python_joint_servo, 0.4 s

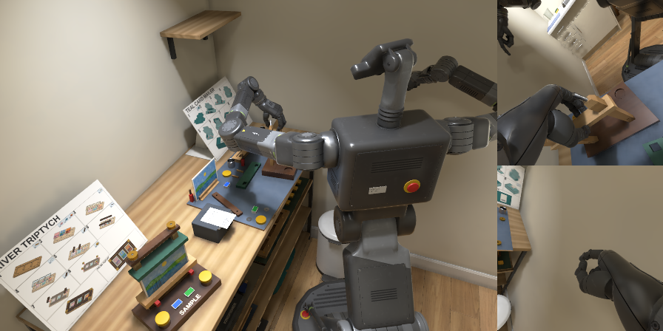R joints 69 75 -49 124 67 -67 37, 460 -291 1176, 26 5 -97, 94 20 26, 0, tips 32 78 95, 28 110 121, 6 40 64, -10 38 59, -22 37 55. L joints 73 43 -60 66 109 -95 -93, 516 253 1048, 14 -6 -99, 40 91 0, 21, tips 15 -29 124, 24 -65 126, 6 -65 125, -10 -43 56, -22 -42 51. Torso joints 374. Base. Camera -842 435 1860, 80 -3 -59, -9 -99 -7
right.servo_j([1.204, 1.303, -0.854, 2.158, 1.163, -1.172, 0.643])
right.gripper.move(0.000)
right.move_thumb(0.032, 0.078, 0.095)
right.move_index(0.028, 0.110, 0.121)
right.move_middle(0.006, 0.040, 0.064)
right.move_ring(-0.010, 0.038, 0.059)
right.move_little(-0.022, 0.037, 0.055)
left.servo_j([1.279, 0.745, -1.054, 1.161, 1.901, -1.655, -1.617])
left.gripper.move(0.021)
left.move_thumb(0.015, -0.029, 0.124)
left.move_index(0.024, -0.065, 0.126)
left.move_middle(0.006, -0.065, 0.125)
left.move_ring(-0.010, -0.043, 0.056)
left.move_little(-0.022, -0.042, 0.051)
torso.move(0.374)
base.move(0.000, 0.000, 0.000)

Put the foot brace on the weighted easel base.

right.move_ring(-0.010, 0.037, 0.059)
right.move_little(-0.021, 0.037, 0.055)
left.servo_j([1.157, 0.723, -1.058, 1.120, 1.851, -1.565, -1.715])
left.gripper.move(0.006)
left.move_thumb(0.017, -0.048, 0.118)
left.move_index(0.022, -0.054, 0.122)
left.move_middle(0.006, -0.056, 0.122)
left.move_ring(-0.011, -0.043, 0.056)
left.move_little(-0.021, -0.041, 0.052)
